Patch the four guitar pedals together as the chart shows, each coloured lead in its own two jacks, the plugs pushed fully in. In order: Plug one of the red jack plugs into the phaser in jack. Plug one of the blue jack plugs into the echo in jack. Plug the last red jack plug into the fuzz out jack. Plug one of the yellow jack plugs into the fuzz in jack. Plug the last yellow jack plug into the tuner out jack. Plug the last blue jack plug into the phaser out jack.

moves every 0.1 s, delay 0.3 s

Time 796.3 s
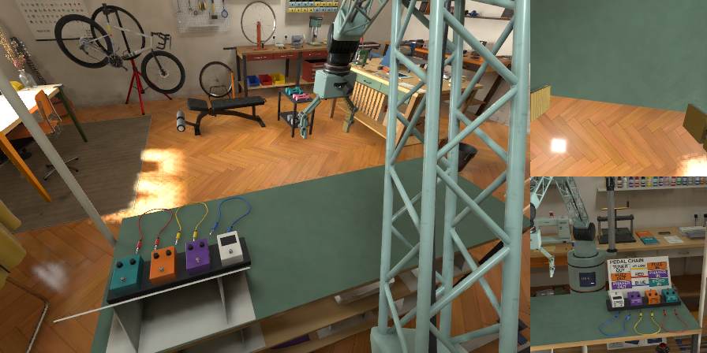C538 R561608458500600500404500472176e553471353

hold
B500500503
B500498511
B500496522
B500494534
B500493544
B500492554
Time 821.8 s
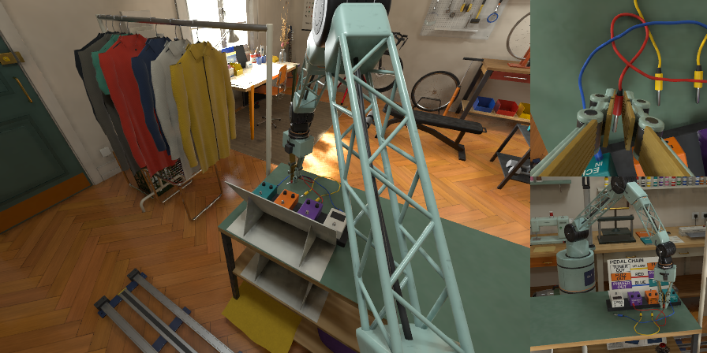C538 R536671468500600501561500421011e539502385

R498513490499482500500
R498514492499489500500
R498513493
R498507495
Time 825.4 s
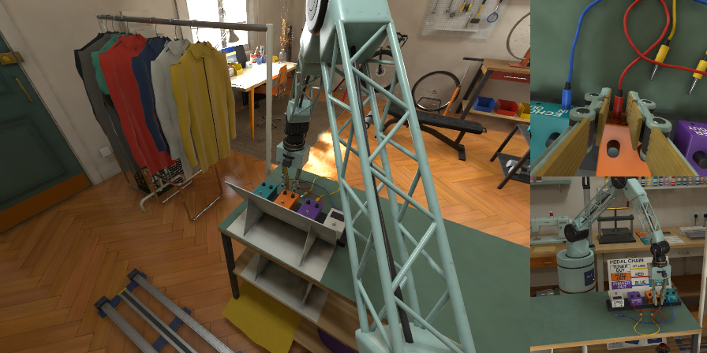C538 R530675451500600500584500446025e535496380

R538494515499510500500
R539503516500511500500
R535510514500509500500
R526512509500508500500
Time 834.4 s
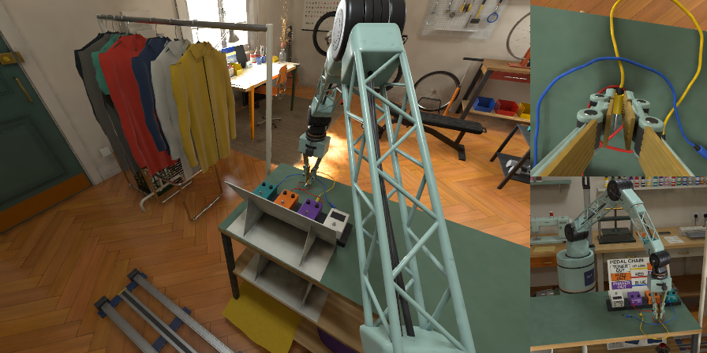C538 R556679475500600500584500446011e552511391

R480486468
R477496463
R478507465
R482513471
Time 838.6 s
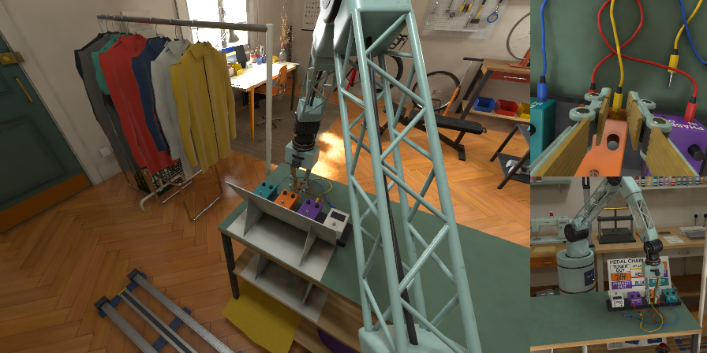C538 R540672446500600500584500446025e542491376

R539504505
R530505504
R522507503
R513506502
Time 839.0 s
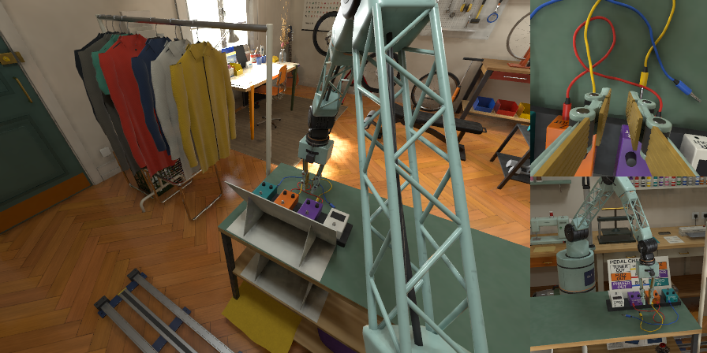C538 R555670448499600500586501449025e553492376

R505504501
hold
R499500500500499499500
hold
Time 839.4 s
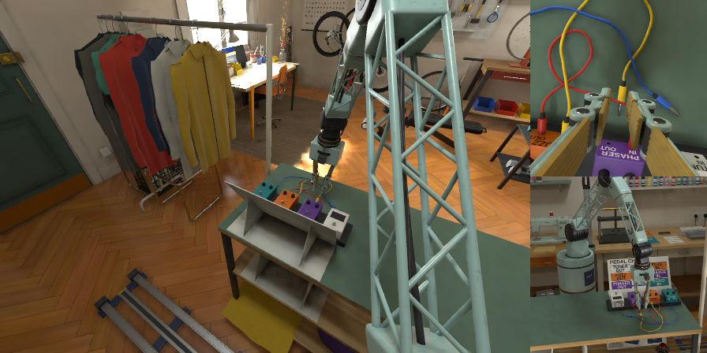C538 R563672449499600500586501449025e557494377

hold
R507501496500500500475
R514502492
R518502491
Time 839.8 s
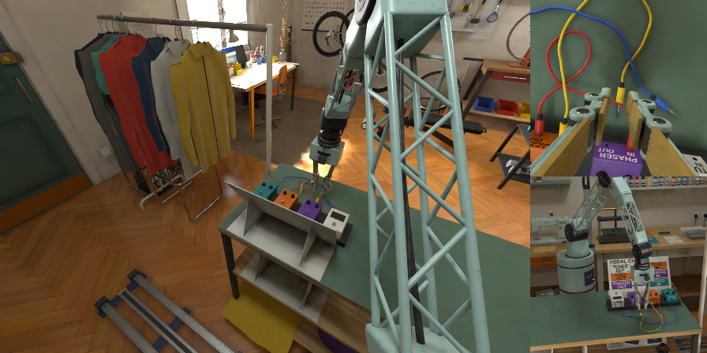C538 R563672449500600500586500449025e556494378

R515502493
R509501496
R503503498
R500510499500499499500
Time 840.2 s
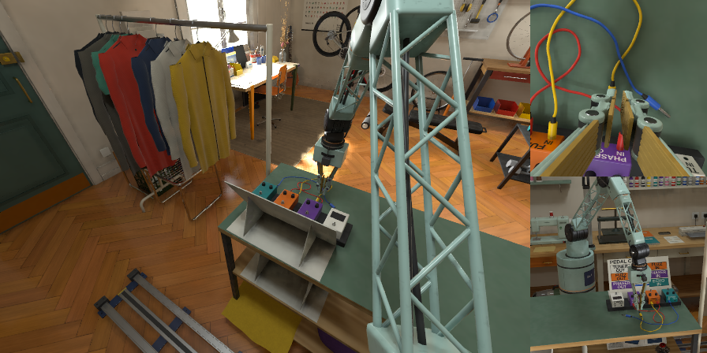C538 R569673446500600500586500450000e560493377

R500519500
R500522500
R499518501500500500525
R496510502
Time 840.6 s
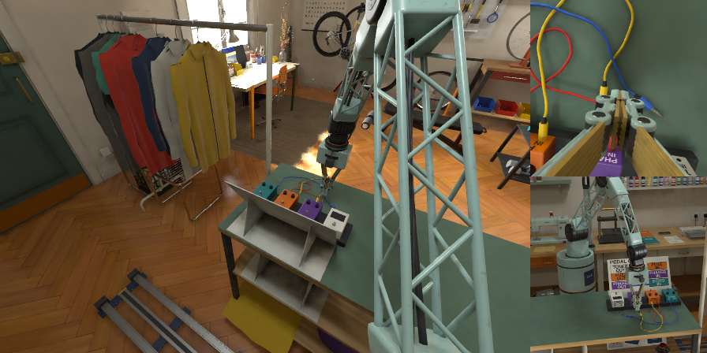C538 R570676445500600500587500450000e561496379

R491503505
R488499506
R488500506
R490501506
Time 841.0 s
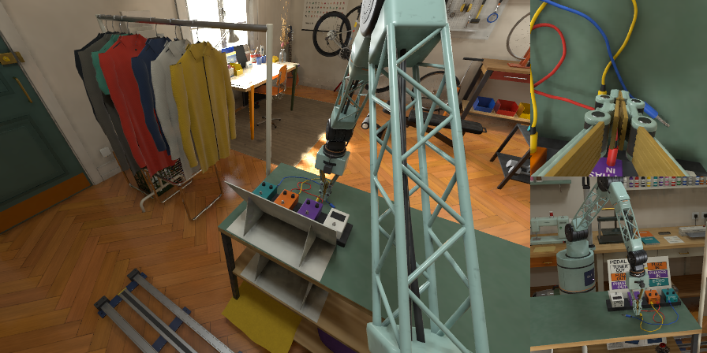C538 R569682446500600500587500450011e560499381

R491500506
R494500504
hold
R500504500
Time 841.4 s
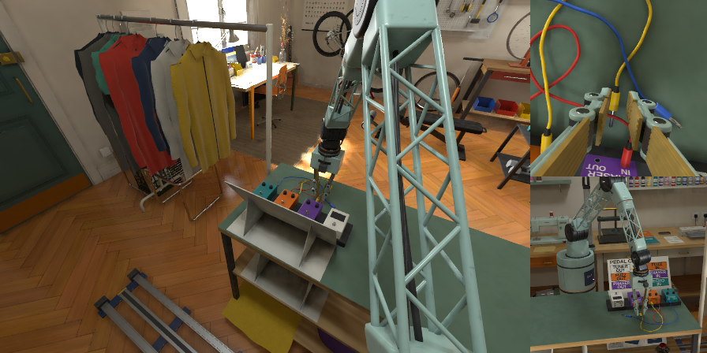C538 R564682449500600500587499450025e557500383

R500508500
R500510500
R500508500
R500504500
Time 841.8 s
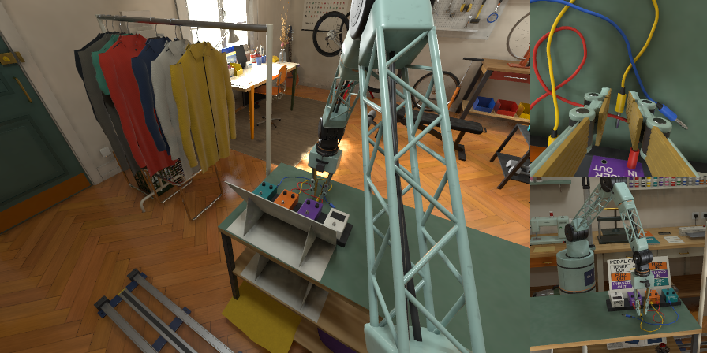C538 R563683450500600500587500450025e557501384

hold
hold
R500500500500500500475
hold
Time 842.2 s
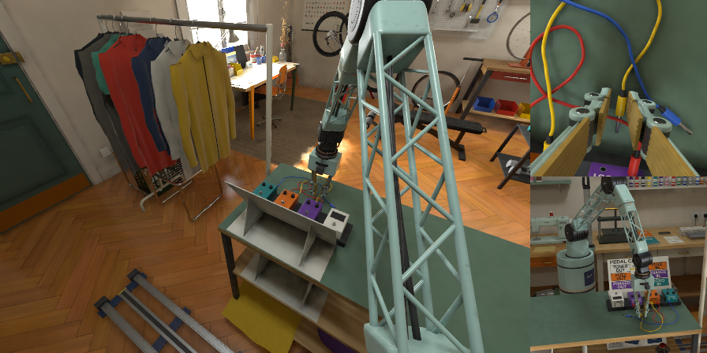C538 R563685449500600500587500450025e557503385

hold
hold
hold
hold
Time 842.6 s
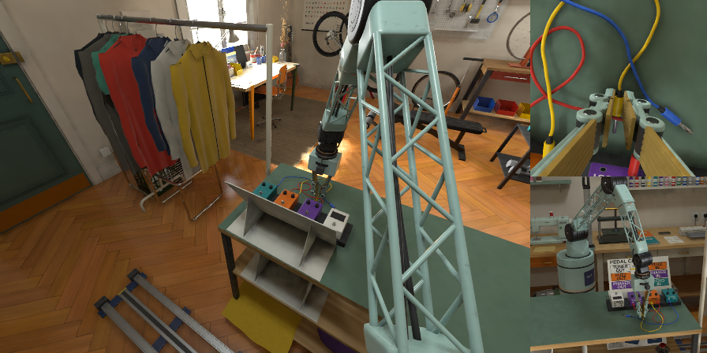C538 R563685449500600500587500450012e557503385

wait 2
R505498508
R510495517
R514489525
R515482526
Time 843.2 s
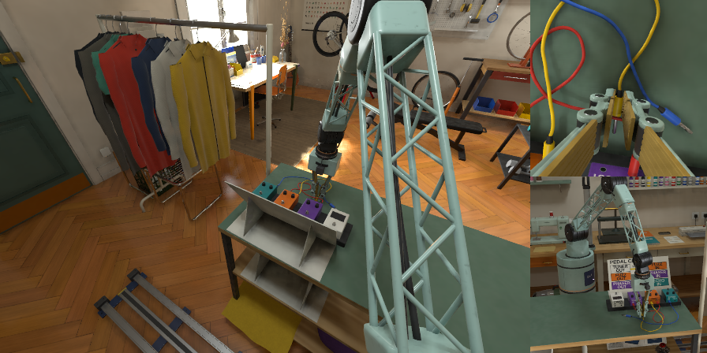C538 R564685451500600500587500450011e557503385

R513469512501501500500
R511462494
R515471473502501499500
R522489458500502499500
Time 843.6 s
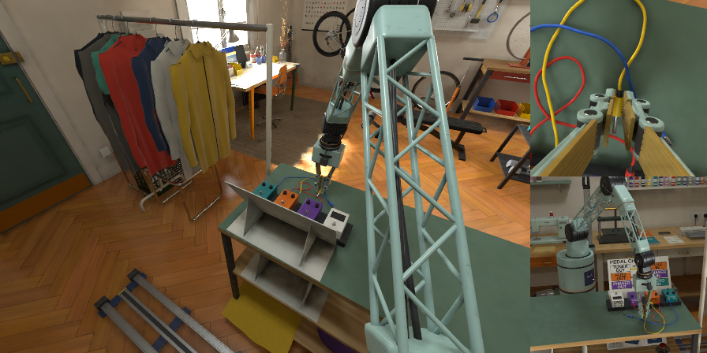C538 R570678458500600499587500450011e560503384

R527501451
R526501452498502500500
R520507460498502500500
R512515469
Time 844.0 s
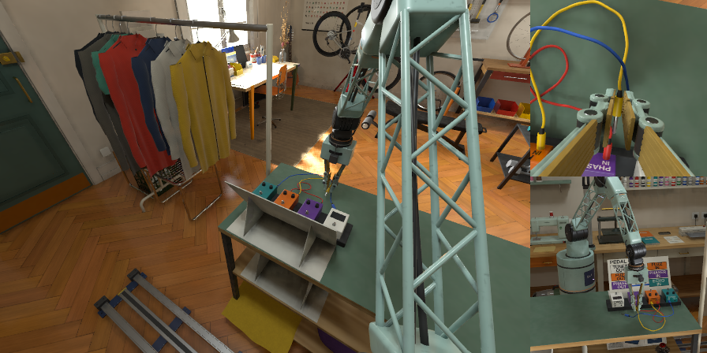C538 R578670444500600502585501448011e565491374

R505517480
R500514489
R498508495
hold
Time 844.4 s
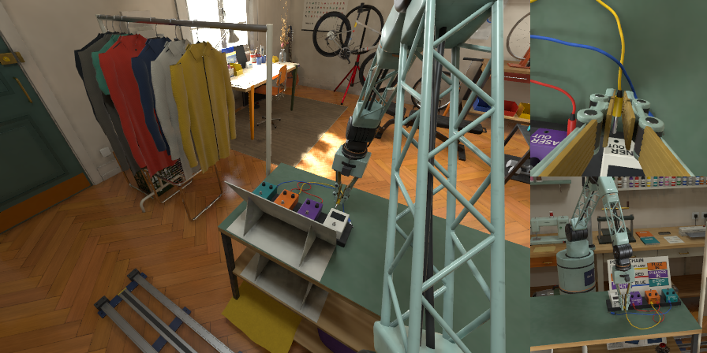C538 R583675431500600501584501446011e570489371

hold
hold
hold
hold
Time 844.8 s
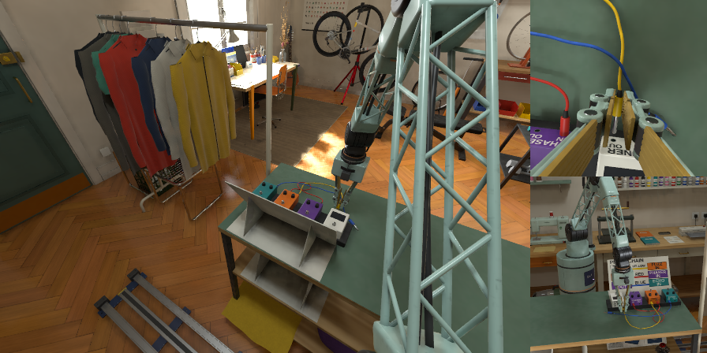C538 R583677430501600500585500447011e570490372

R498500496
R496500493
R495499492
R495499491
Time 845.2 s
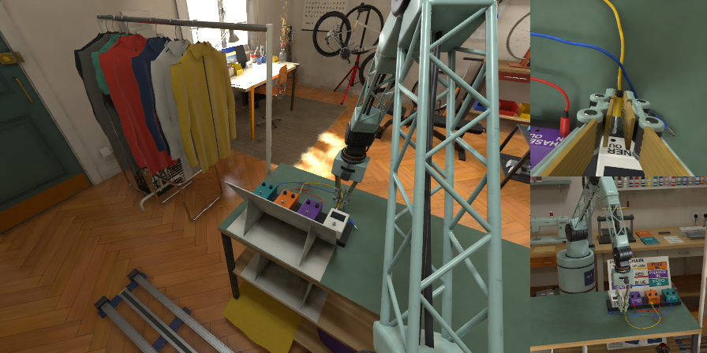C538 R583677429500600500585500447011e570490372

R495500490
R494500489
R493500489
R492500487
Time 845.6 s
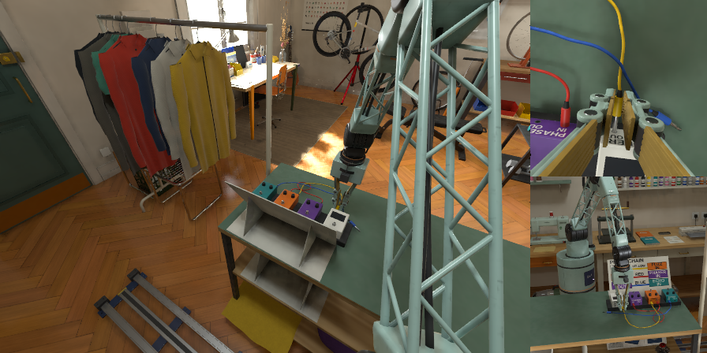C538 R581677426501600501584500447011e569488371

R493500488
R492500487498500501500
R494500490
R497500494
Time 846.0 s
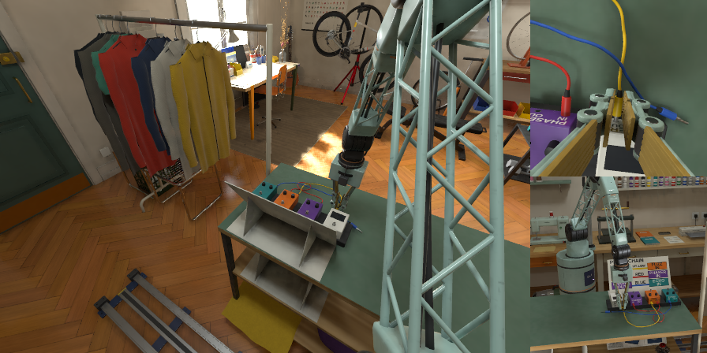C538 R578677422501600502584500446011e567486369

R499500498
R501500500
R501500501
hold
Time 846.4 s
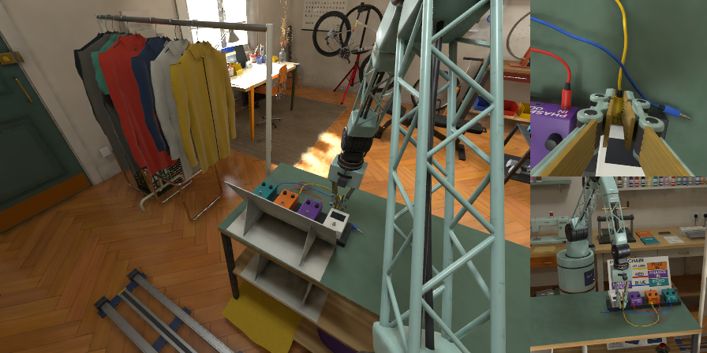C538 R577677421501600501584500446011e567486369

hold
hold
R500500501500500500514
R500500501500500500513
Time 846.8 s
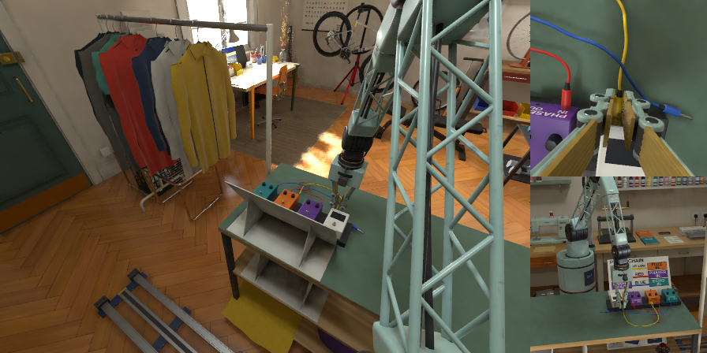C538 R578677421500600500584500446011e567487369

hold
hold
R500498500500500500540
R500490501
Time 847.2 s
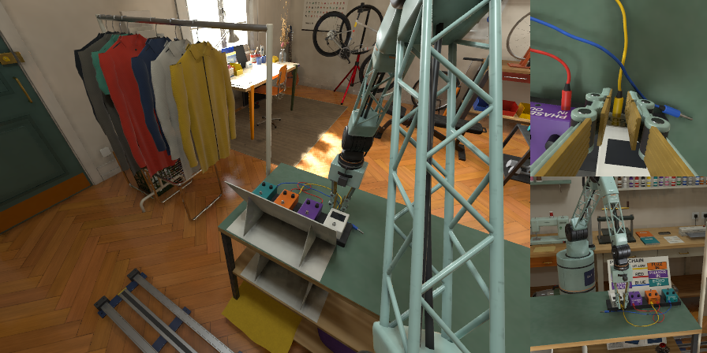C538 R578677421500600500584500446025e567487369

R500483505500499500500
R500481515500495500500
R500487526500491500500
R500494533500490500500
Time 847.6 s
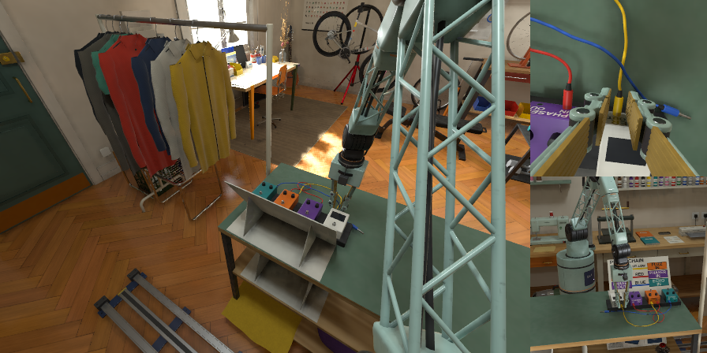C538 R578673422500600500585500447034e567485367

R500501533500490500500
R500506527500492500500
R500507519501495500500
R500504509
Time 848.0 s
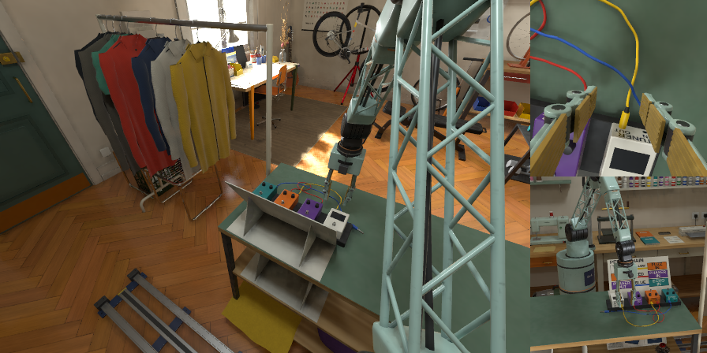C538 R578670434500600499591500458065e566487370

R500502502501499500500
hold
hold
R509499495501512500460
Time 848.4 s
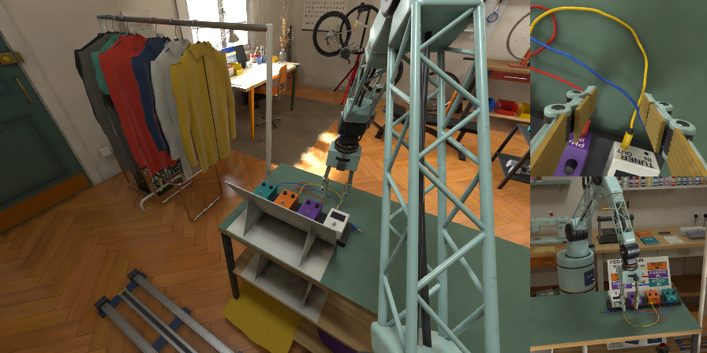C538 R578672438500600499593500463065e566490373

R517497489501525500460
R523495484501535500460
R523496482500538500500
R524497481499539500467
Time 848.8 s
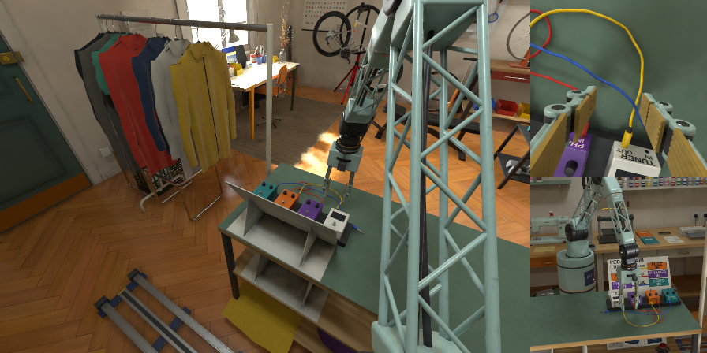C538 R581671436500600500586500448064e568489371

R524498480499539500500
R524498479499539499500
R522500478499539499500
R521502477499539499500
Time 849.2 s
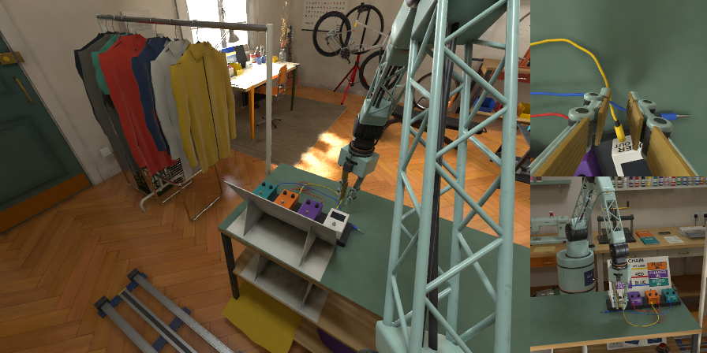C538 R591670429499600501545501411021e575486366

R519503475499539500500
R514504473499539500500
R508505472499539499500
R500507471499540499500
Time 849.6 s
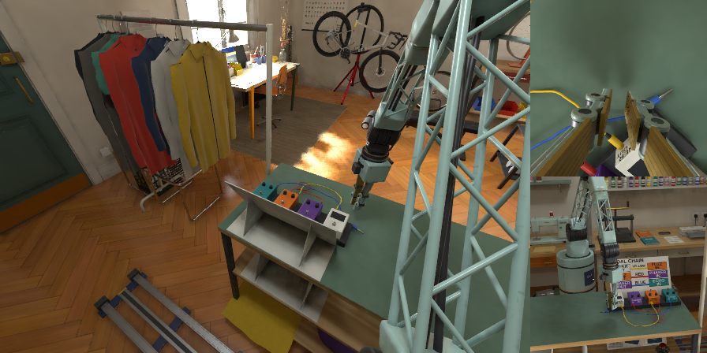C538 R599670419500600501489501401021e581484362

R494508473499538499500
R491508476499534500500
R491506482499527500500
R495504489499515500500
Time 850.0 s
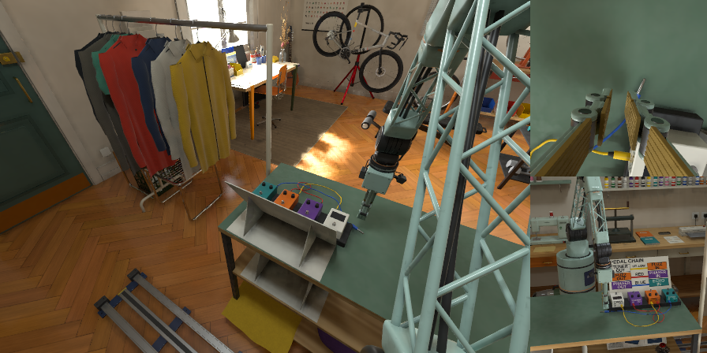C538 R600673407500600501437501422021e583482359

R498502497499505500500
R500500499
hold
R500500500
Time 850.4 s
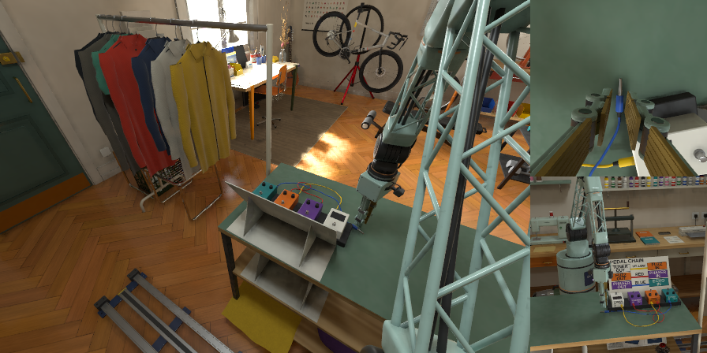C538 R598675402501600501420501441021e582481359

hold
hold
hold
hold
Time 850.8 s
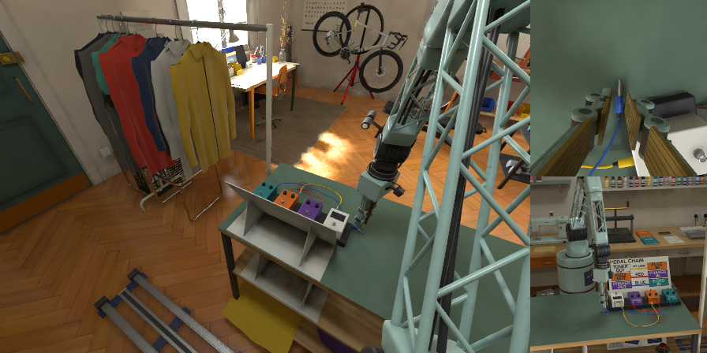C538 R598675402500600500420500440021e582481359

R500508500500496500500
R500516501500492500500
R500521501500492500500
R499520500500495500500
R499516499500497500500
R500512500
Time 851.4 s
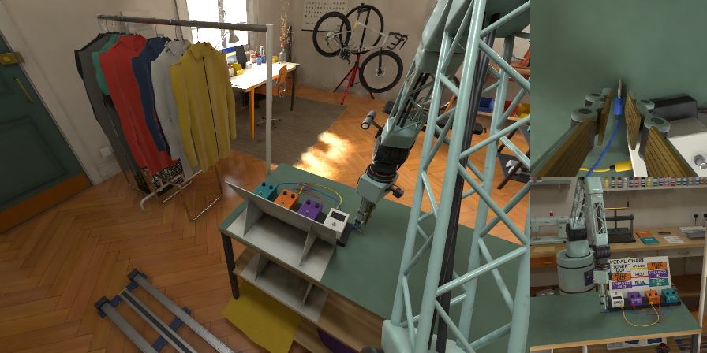C538 R598679402500600500424500435021e583485363

R500505500
hold
R500501500
R500500500500500500479
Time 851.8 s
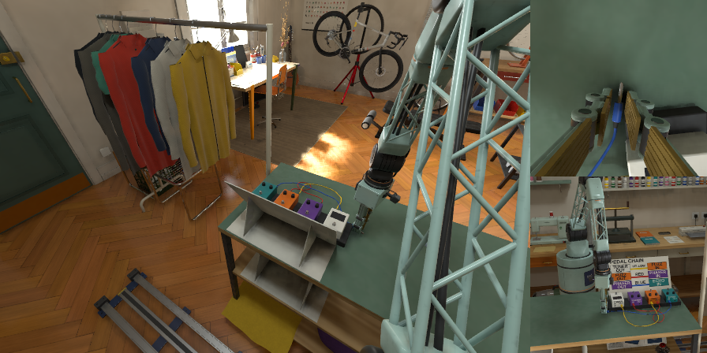C538 R598685402500600500427500432021e585489367

hold
R500500500
hold
R501500501
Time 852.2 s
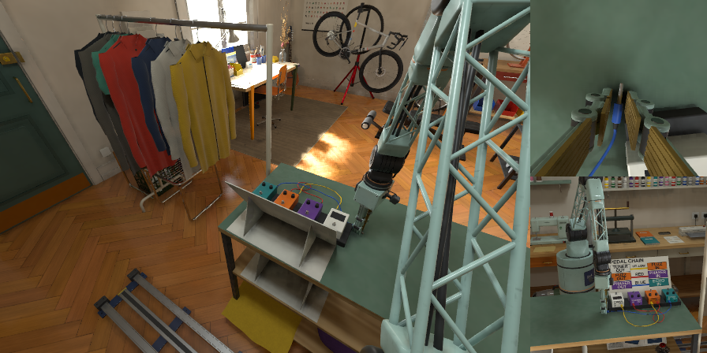C538 R598686402500600500427500432014e585489367

R505499508
R509499515
R511500519
R510501517501500500514
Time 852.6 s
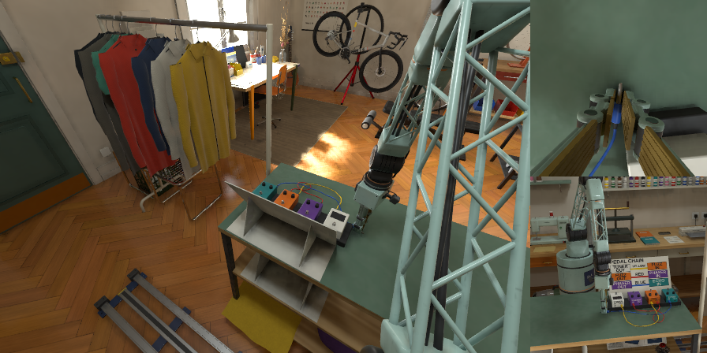C538 R598686403500600500427500432011e585490367

R507500510501500499505
R503500503
hold
R499500501
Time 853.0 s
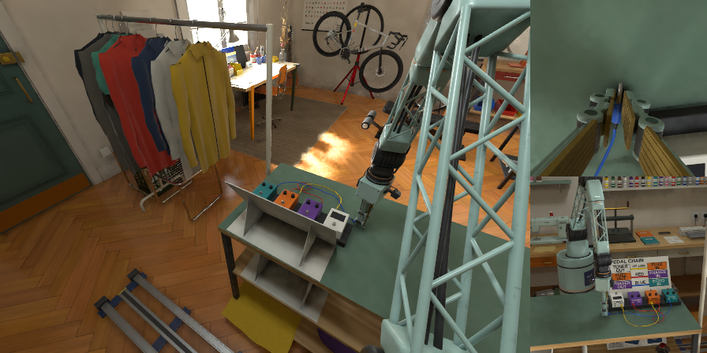C538 R602686410500600499427499432014e587492368

R495500506
R491500510
R489500511
R491500509
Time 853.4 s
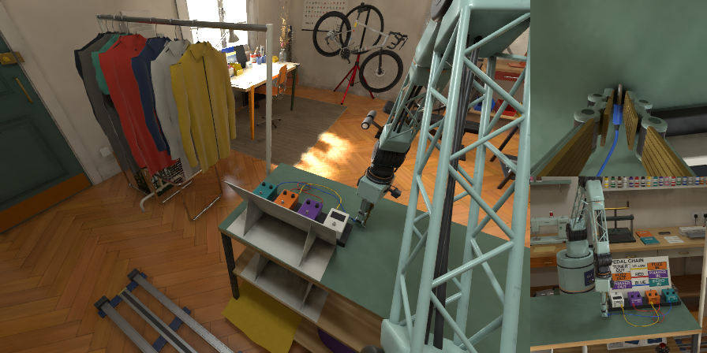C538 R602686410500600500427500432017e586492369

R495500505
hold
hold
R500500500501500501483
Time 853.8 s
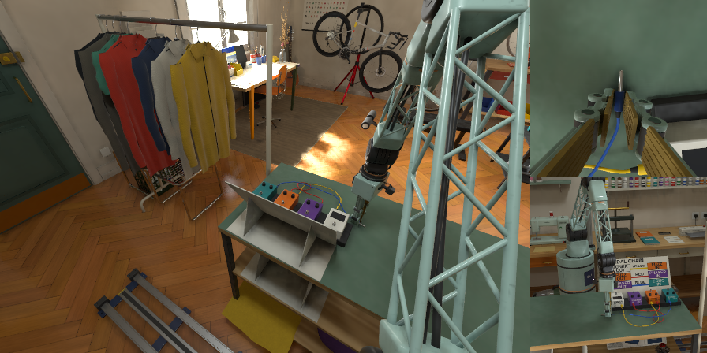C538 R598686414501600500427500432017e583493371

hold
R500500500500500500500
hold
hold
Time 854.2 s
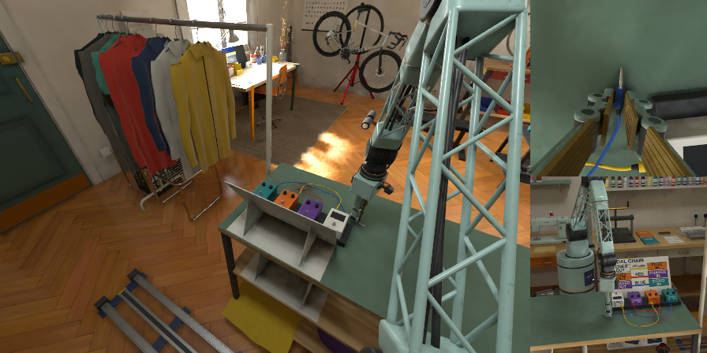C538 R598686414500600500427500432017e583492370

hold
hold
hold
hold
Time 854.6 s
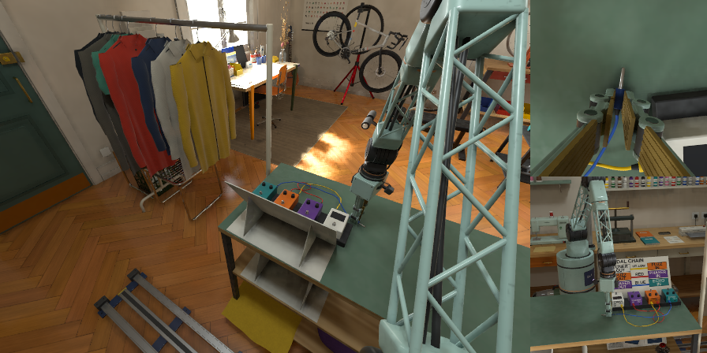C538 R598686415500600500427500432011e583492371

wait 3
R502491504500501500500
R504482509500504500500
R506476512499510500500
R506476514498516500500
R502478516497519500500
R496480518497519500500
R489488520497519500500
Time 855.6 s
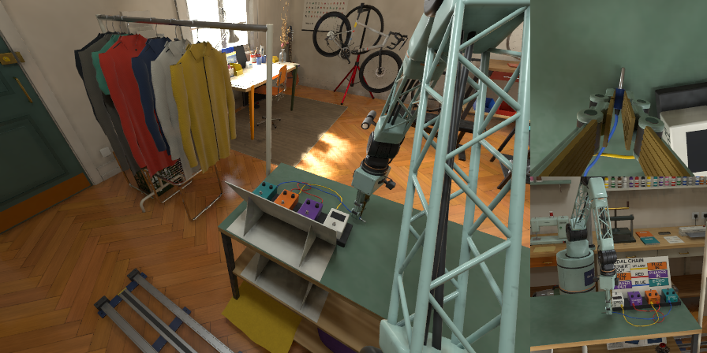C538 R600678418500600500420500440011e582488367

R483493521498519499500
R480497521498519499500
R478498520499520500500
R478499518499520501500
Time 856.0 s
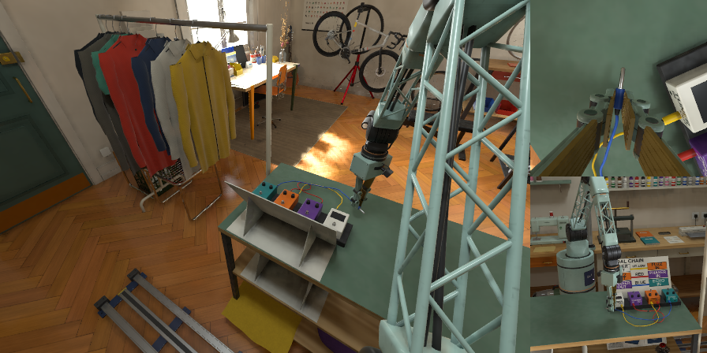C538 R598671426500600495407498464011e578489368

R477499517499519501500
R476499516498519500500
R475499514498519500500
R474500513498519500500
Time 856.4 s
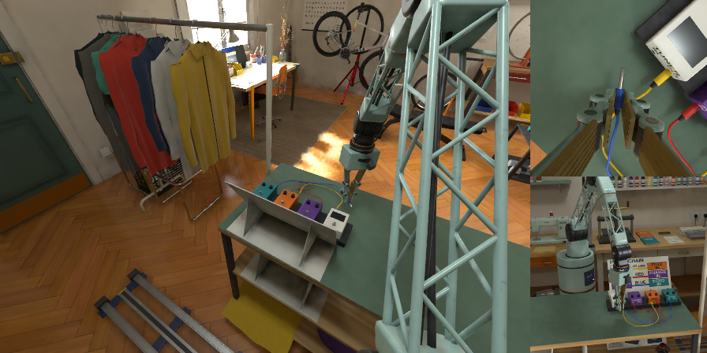C538 R589670434499600492400498492011e572491373

R473500512499519501500
R473500510499520501500
R473500509499520501500
R473500509498519501500
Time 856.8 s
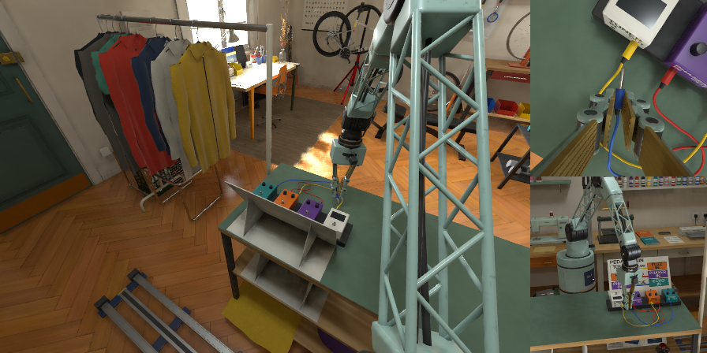C538 R578670440497599489402500520011e566494376

R472502508498518501500
R474509506499513501500
R477517504500506501500
R485520501
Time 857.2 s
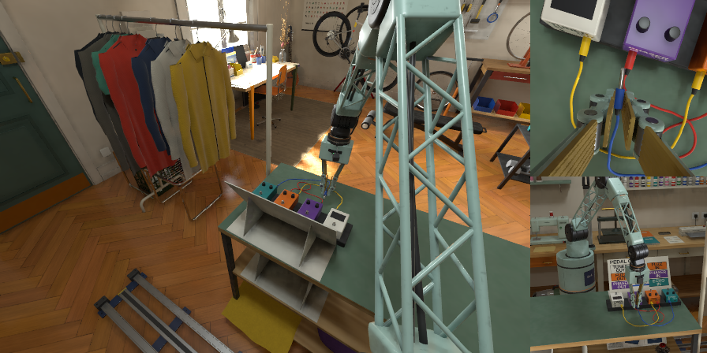C538 R567670444494599488412501547011e561496379

R493516498
R498508497
hold
hold
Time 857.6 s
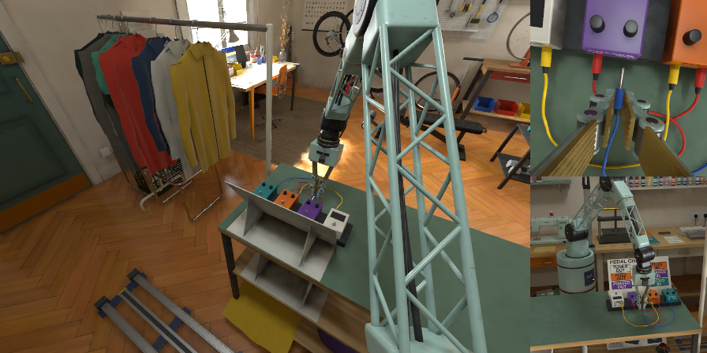C538 R559676445493599487416501554011e558500383

hold
hold
R499500498
R497501496
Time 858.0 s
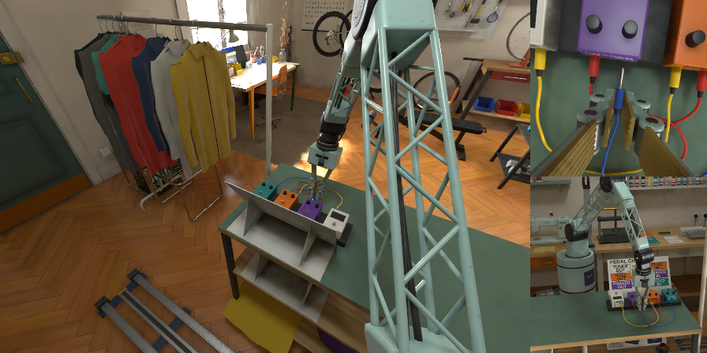C538 R559678444492599488416500554011e558500383

R496500494
R497500494
R497500495
R497500495
R497500495
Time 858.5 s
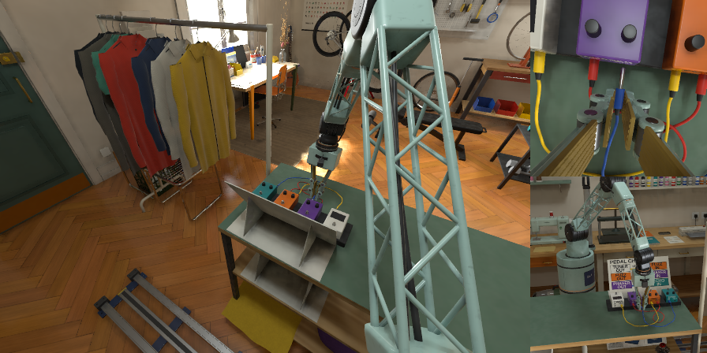C538 R558678443493599488416500554011e557499382

R497500494
R497500495
R497500494
R496500494
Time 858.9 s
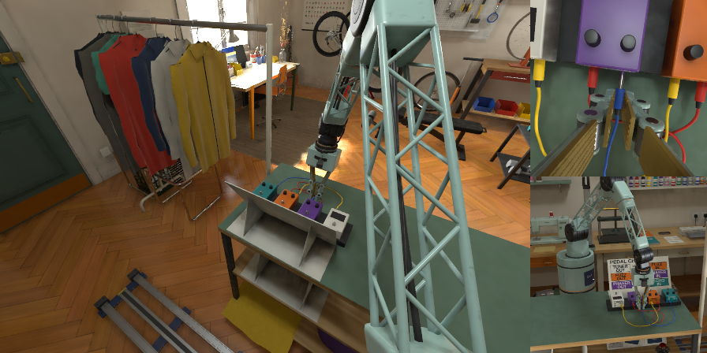C538 R556678441492599488416500554011e556498382

R496500494
R497500494
R497500494
R496500492
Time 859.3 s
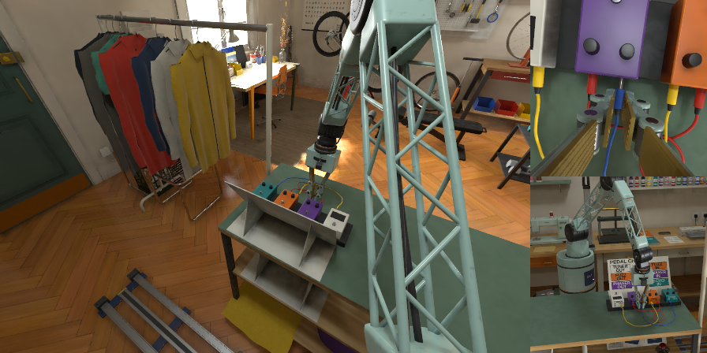C538 R555678439493599488416500554011e555497381

R495500491
R495500491
R495501492
R496501493
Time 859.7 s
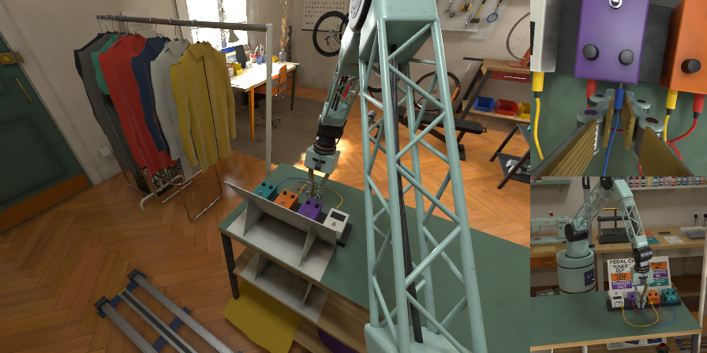C538 R554678437493599489416500554011e554496380

hold
hold
R499501497
R500501499
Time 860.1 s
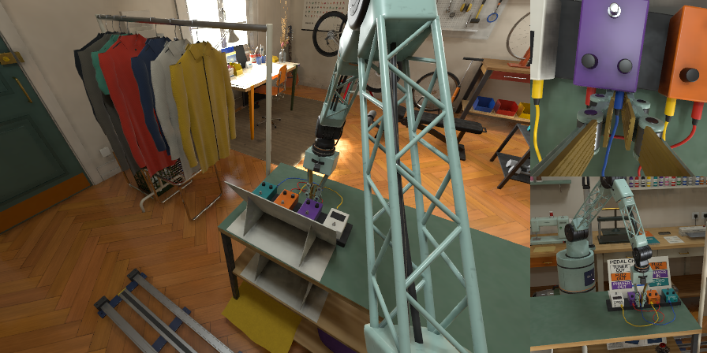C538 R553678436493599490416500554011e554496379

R501501501
hold
hold
R500500500500501500514
